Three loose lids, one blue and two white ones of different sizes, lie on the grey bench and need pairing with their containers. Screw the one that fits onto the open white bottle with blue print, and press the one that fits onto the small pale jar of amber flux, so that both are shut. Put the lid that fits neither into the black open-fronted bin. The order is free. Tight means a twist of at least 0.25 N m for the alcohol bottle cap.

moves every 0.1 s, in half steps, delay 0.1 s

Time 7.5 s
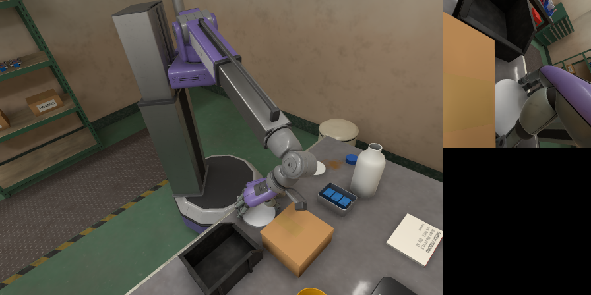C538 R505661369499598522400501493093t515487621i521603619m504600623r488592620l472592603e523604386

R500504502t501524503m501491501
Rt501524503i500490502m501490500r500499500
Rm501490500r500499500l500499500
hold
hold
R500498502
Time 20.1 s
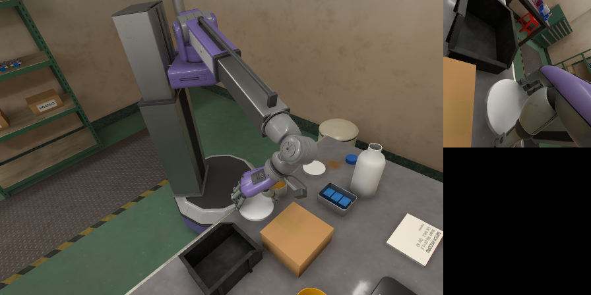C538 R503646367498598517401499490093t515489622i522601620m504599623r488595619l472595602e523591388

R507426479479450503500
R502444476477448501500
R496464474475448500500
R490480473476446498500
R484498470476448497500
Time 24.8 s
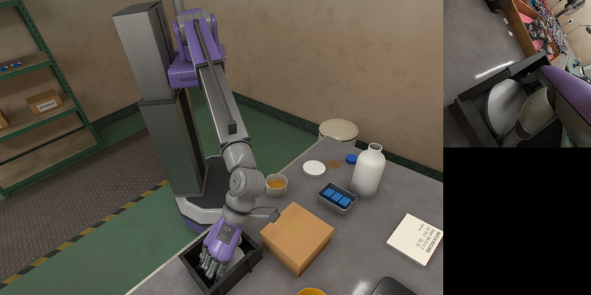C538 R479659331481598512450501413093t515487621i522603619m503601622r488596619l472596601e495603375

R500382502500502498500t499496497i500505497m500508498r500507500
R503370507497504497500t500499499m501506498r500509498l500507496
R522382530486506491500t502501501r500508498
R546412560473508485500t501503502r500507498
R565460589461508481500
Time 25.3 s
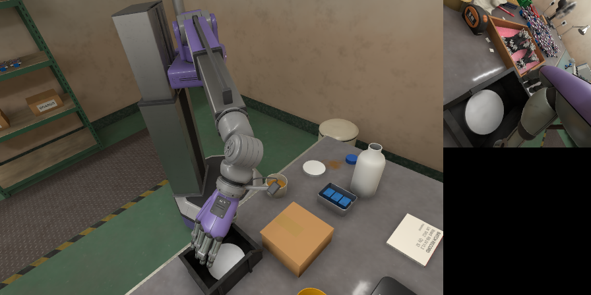C538 R481633333485598508448499414093t514483618i522608616m504609621r488606618l472604597e495580379

R579496609454508477500
R587522619450506476500
R591526620448506476500i499499501
R590526617452506477500
R588526615456506475500
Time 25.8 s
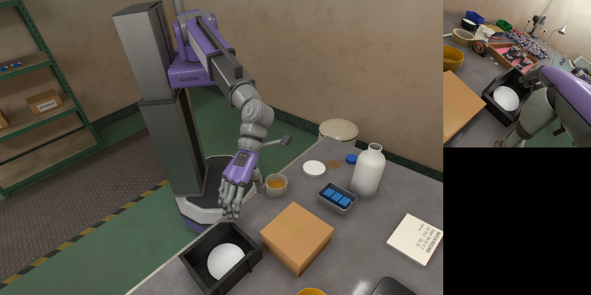C538 R500631357502596471441478422093t515486620i522608616m504610621r488610617l472605596e505585419

R587526613469506476500
R589524611483506476500
R588522609497506477500
R588520607507506477500
R588518607519508482500
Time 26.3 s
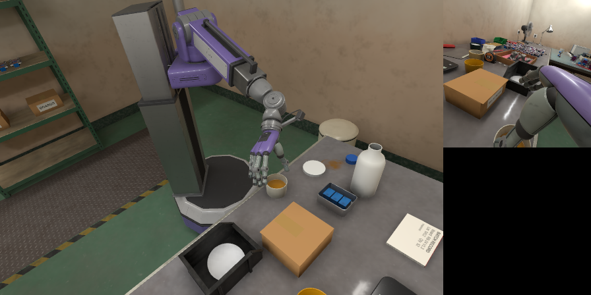C538 R523636384518584449432473432093t515486620i521607617m504610621r488610617l472605596e517596451

R590514605529510490500
R591510603542514504500
R590508599553516512500
R577508584552516514500
R557510563541514510500
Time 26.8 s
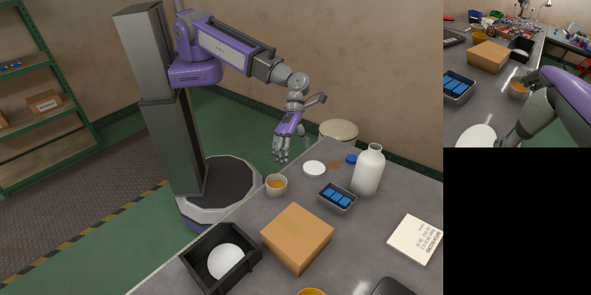C538 R544640411516593468424492436093t515486620i521607617m504610621r488610617l472605596e537590464

R533508536525508506500
hold
hold
hold
hold
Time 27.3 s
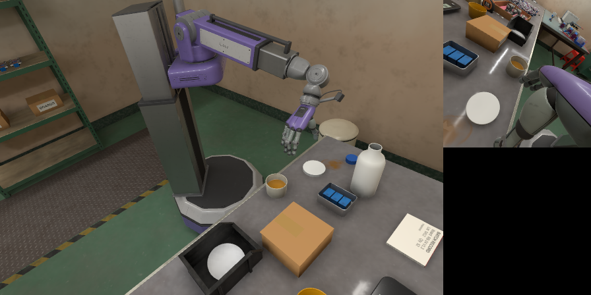C538 R551642420510598485420499440093t515486620i521607617m504610621r488610617l472605596e548588463

hold
R498500500
R499502498
hold
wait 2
Rl499501499
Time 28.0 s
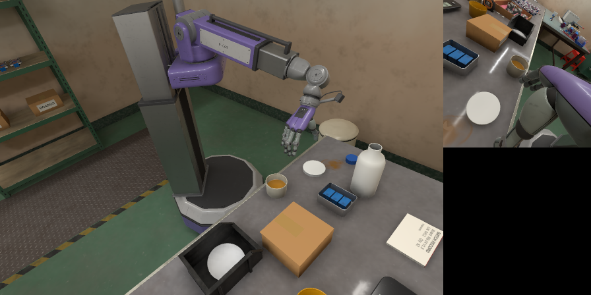C538 R551642420510599486420500440093t515486620i521607617m504610621r488610617l472605596e548588462

Rm500494501r500498500
Rt500502501i498498501m499476500r499481504l500494503
Rt500503502i496497501m500448490r500450497l501473508
Rt500504502i495496501m502437470r503430473l507442498
Rm503452467r504442460l509438478
Rr503470468l508454468
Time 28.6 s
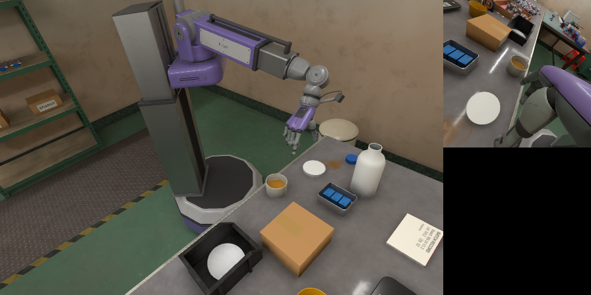C538 R551642420510599486420500440073t515489622i516604618m505550605r488549607l475565602e548588462

Rl504480477
Rm500498496r501498496l502496492
R502502499499500498500t500502500i500499501m500499498r501499494l502499495
R511516488486500489500t500503500
R520532474476500480500t500507501i500495502m500499499r500499495
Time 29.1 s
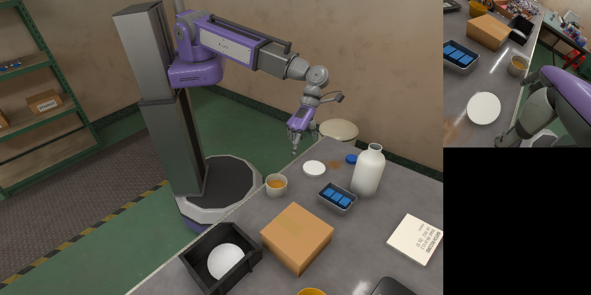C538 R552643419511598485420500440064t515491622i516603619m506537587r491532581l481533573e548588462

R527548463467500476500t500501500i500499500r500500498
R529558462467500476500t500501500i500498501
R520558476477500482500t500507501i500494502m500500499r500500498l501499499
R509552490488498489500t500500499i500499500m500500501r499500500l501500500
R502538499t500499500
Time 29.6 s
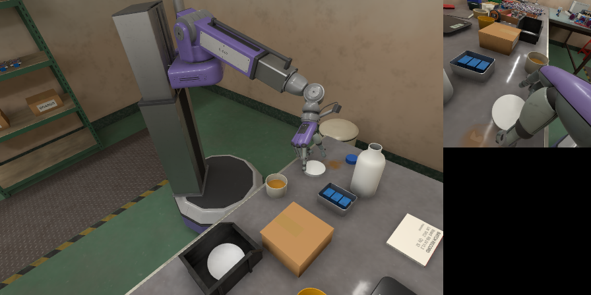C538 R558655411527589464420500440054t515497623i516597621m506536586r492532578l482532570e547602464

R500530500497500497500l500500501
R500516500
Rr500500499
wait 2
R500504500t499502500i500497501
R500506500t499504499i500496501
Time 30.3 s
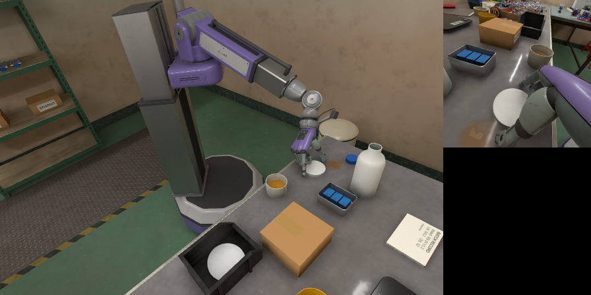C538 R558660411529588463420501440058t516494622i516599620m506536587r491532578l481532571e547608464

Rt499504500i500496501
Rt498506500i499496501
R500504498t498506500
hold
Rt498506500i500496501
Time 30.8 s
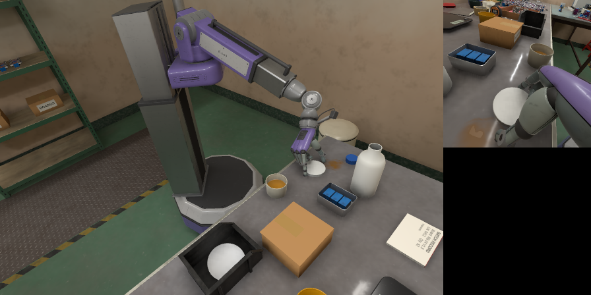C538 R558660411530588463420502440053t517496622i515594621m506536587r491532578l481532571e546608464

Rt497506500i500495501
hold
Ri500495501
Rt497505500i500495501
Rt497505500i500495501
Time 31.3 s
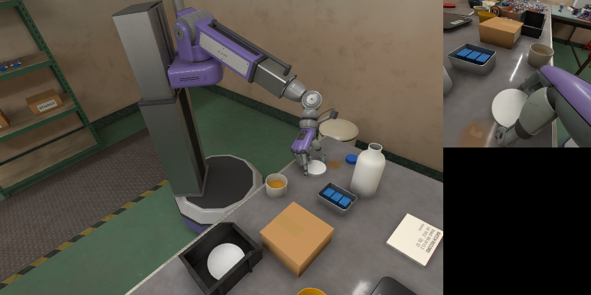C538 R558660411530588463420502440048t518499622i515589622m506536587r491532578l481532571e546608464

Rt497505500i500495501
Rt497503500i500498500
Rt497510501i500492501m500499497r501499497l501500498
R500498498t497516500i501486501m500498496r501499496l502499496
R500484498500502502500t497518500i501485501m500498496r500499496
R493464496500504502500t498520499i501485500m500498496r500499496l502500496
R477444495500506500500t501520499m500498496r500499496l502500496
R449438488500508500500t502519499m500498496r500499496
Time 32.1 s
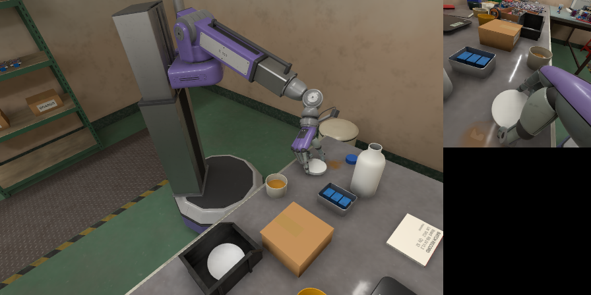C538 R558657411528588463419501441043t515501622i515585623m506534583r492531575l483531566e547605464

R421438479500510500500t503517499i501483500m500499496r500499496l501499496
R404444473500514500500m500499496r500499496l500499496
R397452468498518500500i500483500m501499496r500499496
R410468463498524500500m501499496r500499496l500500497
R432488457498528500500t500517499m500500496r500499496
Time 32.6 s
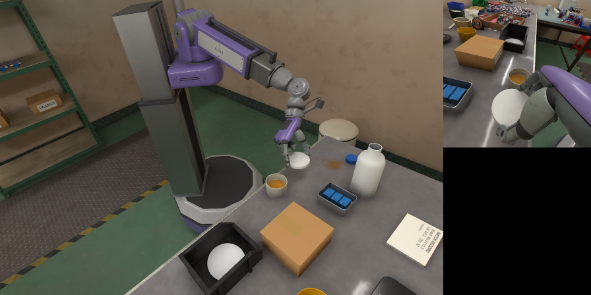C538 R539643405525588460414502449041t518502622i515586623m507532577r492529569l483530560e533593460

R459502464500524500500
R482504479500514502500m500500497r500500496l501501499
hold
Rm500501498
hold
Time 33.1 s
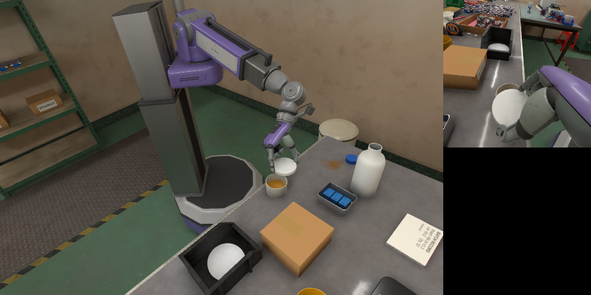C538 R529642398519588457407501463041t518503622i514586622m507531572r492528565l483531557e530592453

hold
hold
hold
Rt499517500i502483501m500500499
hold
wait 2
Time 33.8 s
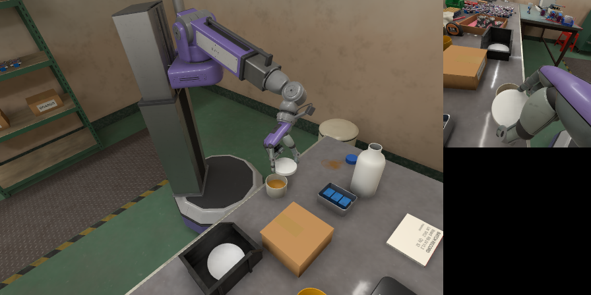C538 R530642399519588456407501463042t517501622i515585623m507533570r492528565l483531557e530593453

R483506484
R466514468
R459518457
R462518462
R475518476
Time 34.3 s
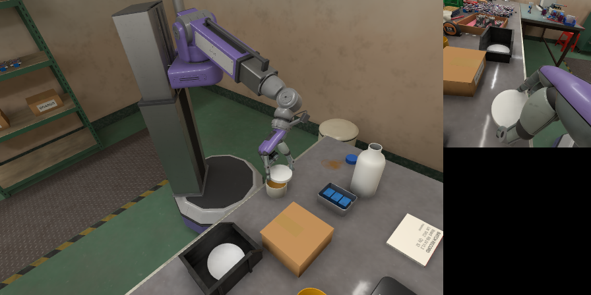C538 R524645392519588457407501462043t517501622i515585623m507533570r492528565l483531557e526595448

R488518489
R496518499
R500516502
R500510502
hold
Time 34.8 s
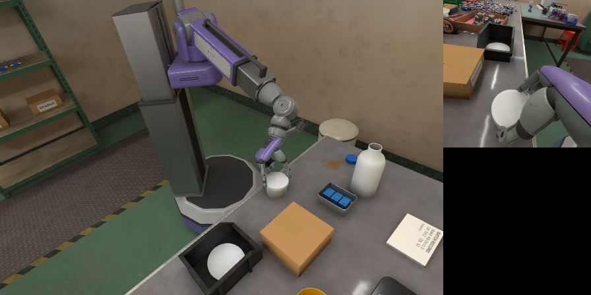C538 R521649390519588456407501463043t517501622i515585623m507533570r492528565l483531557e523599445

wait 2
R502502500t501529497i502476499m500500502r499501499l500500502
R502504500t501541493i503464495
Ri503463495m500500501l500500501
R500506500t501541492i504461494m500500499r500500498
Rl501500500
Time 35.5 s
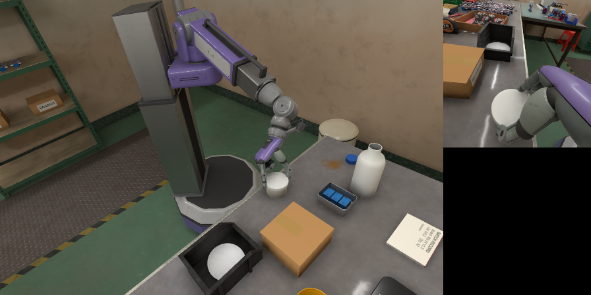C538 R521650390519588456407501462041t519502622i514585623m507532571r492529565l483531557e523599445

R500508500
R500510500
R500512498
R500512498
R502514499t497540492
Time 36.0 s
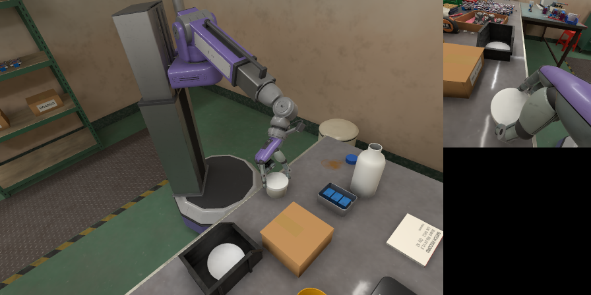C538 R521650390519588456407501462041t521503623i515585623m507533570r492529565l483531557e523600445

R502514499
R500516498
hold
R500516498
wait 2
R503512497t498521499i501480500r500500499
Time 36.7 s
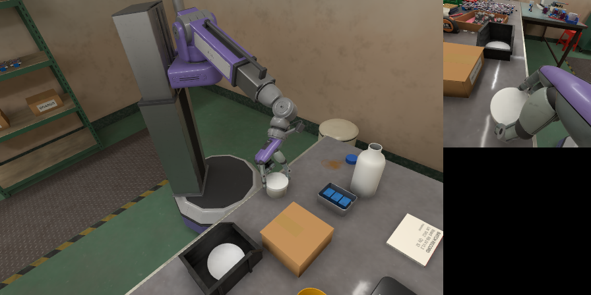C538 R521651390519588456407501462041t521503623i516585623m507533570r492529565l483531557e523600446

R503508497t499500500i499500500r500499500
R501506496t500499500i500501500r499500500
R501502496r500500499
Rt499500500r500501500
R502498500t499500500i500501500
Rt500496500i500504499m500500501l500500501
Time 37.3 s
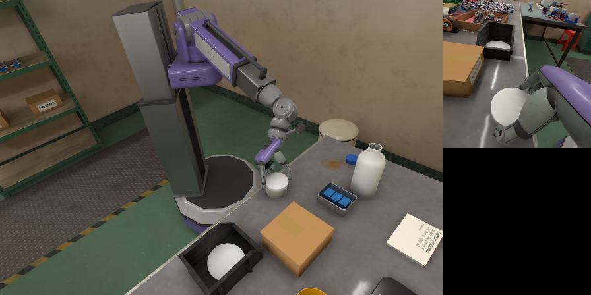C538 R521651390519588456407501462045t521500622i516588623m507532570r492529565l483531557e523600445

Rt497494500i500510498m500501508r500500503l500500502
R500498500t496494500i500512497m500501511l499500509
R500492500t496498499i500507498m500502511r499501510l500500506
R500464500500496500500t497501500i500502500m499503508l500501509
R505434503499488504500t498502500m499503506l500501506
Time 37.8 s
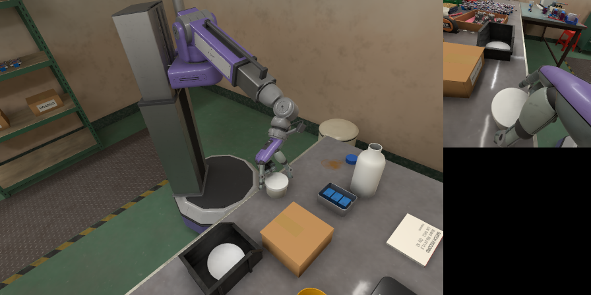C538 R521650390519588457407501462057t517494622i516599620m507534581r492529572l482531563e524600445

R528422521492472508500r500501504l500501506
R559432538485454513500t499501500i500499500r500501502l500501502
R586458553480444516500m500500501l500501502
R605482559477440517500l500501502
R615500562477438517500
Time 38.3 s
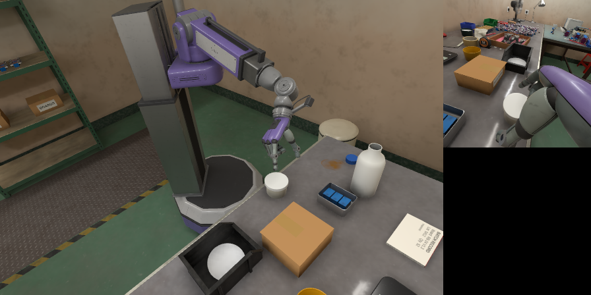C538 R534635397524586455424488436056t515496622i516598620m506536586r491531578l482532569e525590457

R618508558481434520500
R620514550484434523500
R621520545488436524500
R620522538491440522500
R614524533495442521500
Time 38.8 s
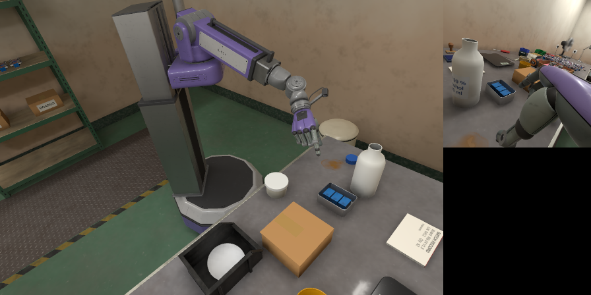C538 R563638410531585458471467410056t515496622i516598620m506536586r491531578l482532570e534597472

R598522527495450519500
R577518522496462516500
R546510515498476508500
hold
hold
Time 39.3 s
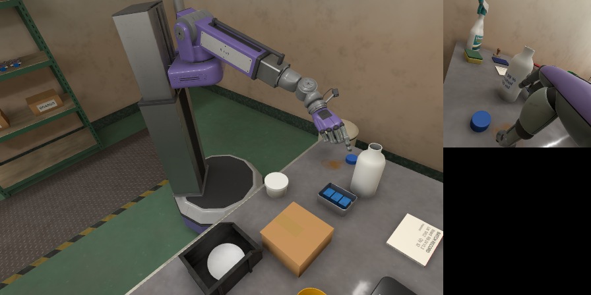C538 R582642416532588466505462408056t515496622i516598620m506536586r491531578l482532570e543601473

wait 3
Rm500500501
Rt500499500i502502500m500505509
Rt500497500i505504500m499520527
Rt500495500i506505499m499548535
Rt500495500i506504499m501557527
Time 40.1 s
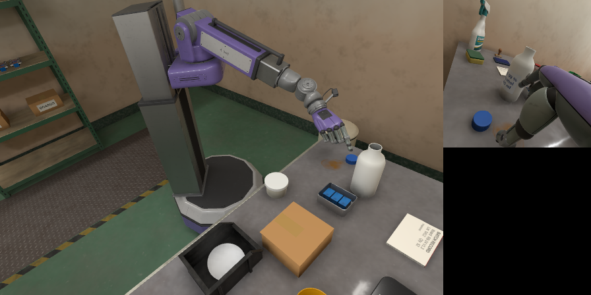C538 R582642416533588466505462408060t515495622i518600620m506541597r491531578l482532570e542601473

Rm502544511
Rm501527501
Rm500513499
hold
R504502499503500503500t500503500i500497501m500494500
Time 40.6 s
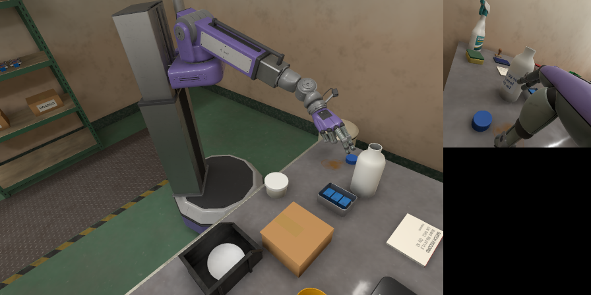C538 R582642416533588466505462408093t515490622i524603619m506600623r491531578l482532570e542601473

R513506499510500511500t500507500i500494502m500489500
R519510498517500516500t500510500i500491503m500489500
R521510499520500519500t500511500i500490503m500490500
R521510499521500517500t500511500i500489502m500491500
R523510499519500517500t500511500i500489502m500489500
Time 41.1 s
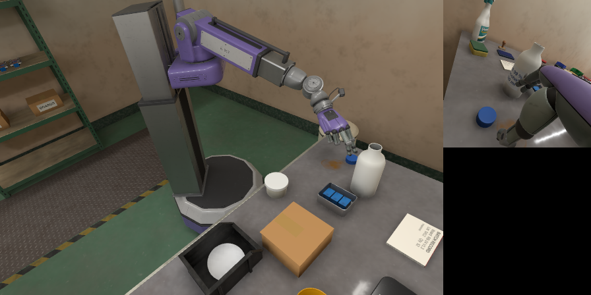C538 R585644416524594474508472404079t515500622i524595622m506592623r491531578l482532570e548598470

R523512499518500519500t500510500i500493501m500495500
R523512499518500519500t500507500i500495500m500495500
R523516499520500519500i500499500
R525520500521500517500t500499500
R521526499515500514500t500500499i500498500
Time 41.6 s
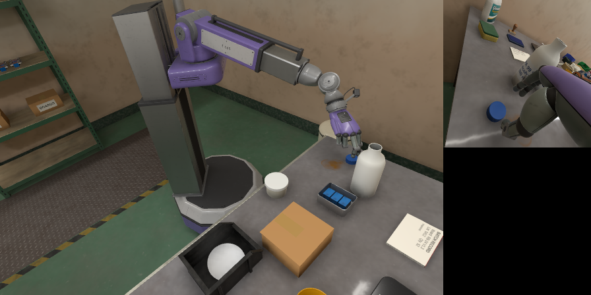C538 R590648416509599490511489401055t515513622i523583623m506582623r491531578l482532570e559595463

R513534499512500511500t500501500i500498500
R506538499506500508500
R502538500505500505500t499500500i500502500
R500528500t500505499i500501500m500497499r500500499l501500500
Rt500500499i500502500m500500499l500500501
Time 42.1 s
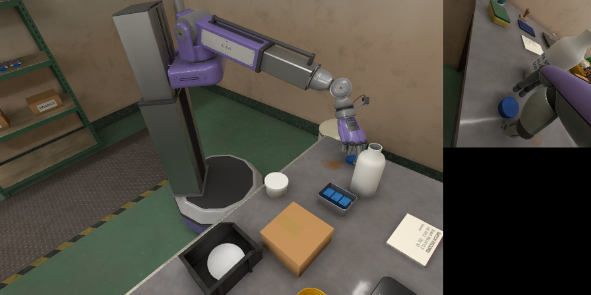C538 R593657416500600499511499401053t515514622i524582623m506581623r491531578l482532570e567600459

Ri500499500m500501500
Rt500498500
hold
Ri500499500
hold
Rt500502500i500502500m500498500
Rt500510499i500498500m500494499r500499497l501500498
Rt501517497i500494500m500490498r500499496l502499496
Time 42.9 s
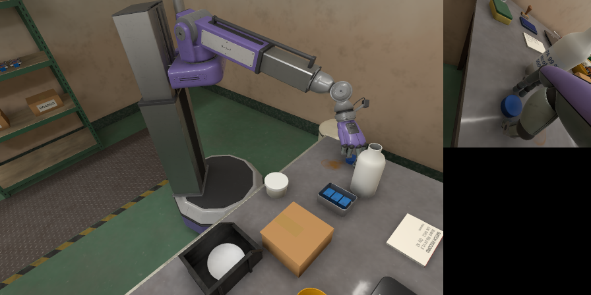C538 R593658416500600500511500401053t515514622i523583623m506581623r491531578l482532570e567601458

Rt501518497i499492500m500491498r500499496
Rt500492501i500501499m500505500r500500501l500501502
Rt499485502m500508501l500501502
Rt499483502m501508501
Rt499495501i500498500m500499501l500501502
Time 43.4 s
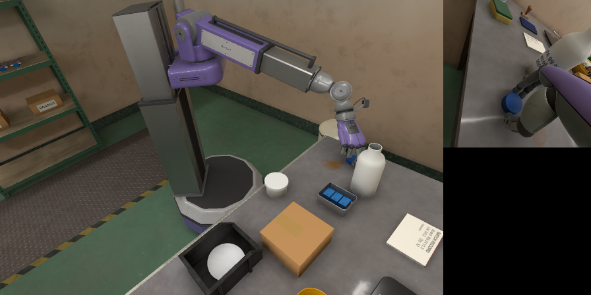C538 R593658416500600500511500401045t515519621i523580623m506579622r491531577l482532569e567601458

R498502500t500503500i500493500m500496500
R498506500m500495500
Rt500505500m500495500l500500501
Rt500503500i500496500m500495500
Rm500495500
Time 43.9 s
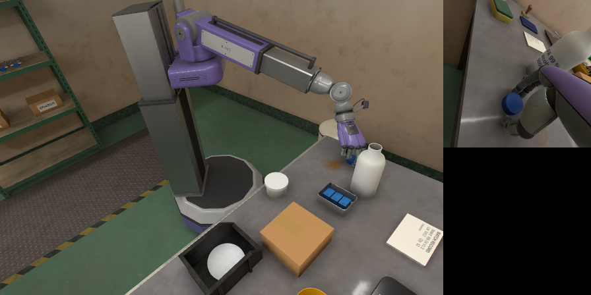C538 R593659416500600500511500401045t515516622i523575623m506578623r491531578l482533570e567602458

Rt500502500m500495500
Rt500503500i500497500m500495500
Rt500505500m500495500
Rt500505500i500497500m500495500
Rt500501500m500499500
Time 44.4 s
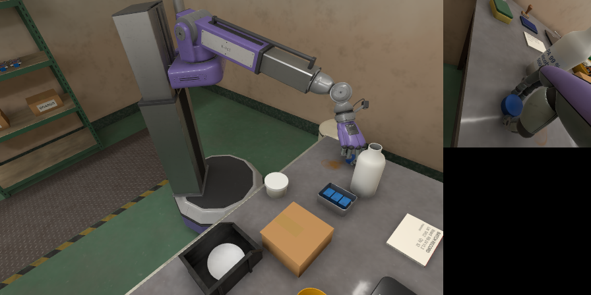C538 R593659416500600500511500401034t515520622i523570623m506569623r491531578l482532570e567602458

Rt500506499i500499500m500497499
Rt501518495i499494499m500491497r500499497l501499498
Rt503529490i499489497m499486494r500499496l502499496
Rt503531489i498486497m499484494r500499496
Rt503530489i498484496m499483493r500499496l502500496
R500490500500498500500r500499496l501499496
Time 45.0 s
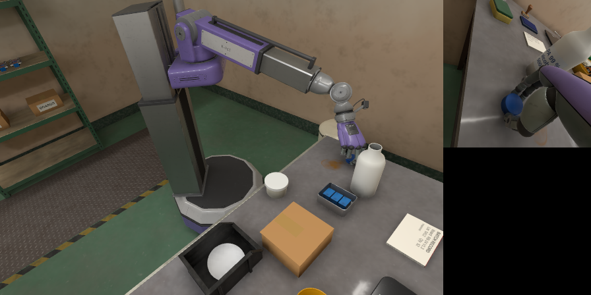C538 R593659416500600500511500401030t515524622i523570623m505568623r492530575l483531566e567602458

R500472500500494500500m500484494r500499496l501499496
R498446500500486500500r500499496l501499496
R495420497500476500500r500499496l501500496
R491394486500462500500r500499496
R486378470500448500500r500499496l500500498
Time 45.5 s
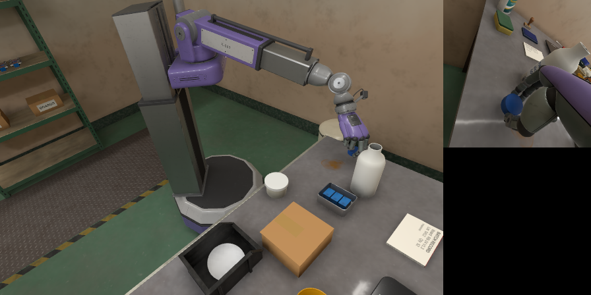C538 R592648416500600500523500403030t515524622i523570623m505567623r492528569l484530560e564594458

R482372455500434500500
R480376444500426498500r500500497l500501498
R482388438500420498500
R486408435500416498500
R492432430500414500500t502529489r500501497
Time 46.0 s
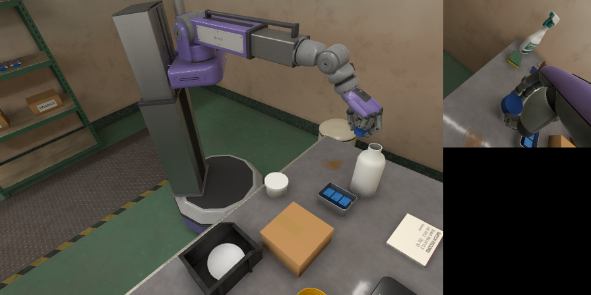C538 R589619404499600500574500432030t515524622i523570623m505567623r492528566l483531557e551569442

R496450427500414498500
R501468424502416499500
R504482423502416499500
R505492425500422500500
R504496437500436500500
